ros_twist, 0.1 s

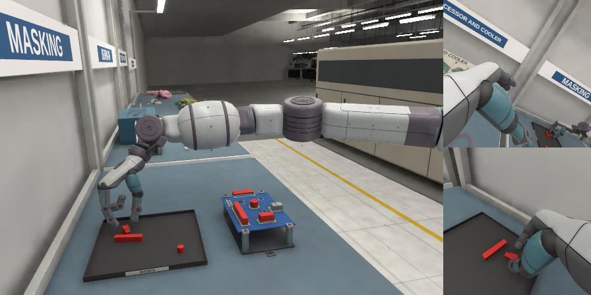R 926 -669 40, 1 31 -95, 100 0 1, 14, tips 22 33 153, 23 83 155, 8 54 93. L 713 39 357, 18 -92 -34, -96 -10 -26, 119, tips 21 14 152, 30 -130 154, 6 -130 154. Base. Camera 1048 144 434, -44 -86 -26, -88 47 -3

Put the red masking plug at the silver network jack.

right_twist: {linear: {x: 0.001, y: 0.008, z: -0.032}, angular: {x: 0.00, y: 0.00, z: 0.00}}
right_gripper: {position: 0.013}
right_thumb: {thumb_x: 0.001, thumb_y: 0.018, thumb_z: 0.000}
right_index: {index_x: 0.000, index_y: 0.000, index_z: 0.000}
right_middle: {middle_x: 0.000, middle_y: 0.000, middle_z: 0.000}
left_twist: {linear: {x: 0.000, y: 0.000, z: 0.000}, angular: {x: 0.00, y: 0.00, z: 0.00}}
left_gripper: {position: 0.119}
left_thumb: {thumb_x: 0.000, thumb_y: 0.000, thumb_z: 0.000}
left_index: {index_x: 0.000, index_y: 0.000, index_z: 0.000}
left_middle: {middle_x: 0.000, middle_y: 0.000, middle_z: 0.000}
cmd_vel: {linear: {x: 0.000, y: 0.000}, angular: {z: 0.00}}
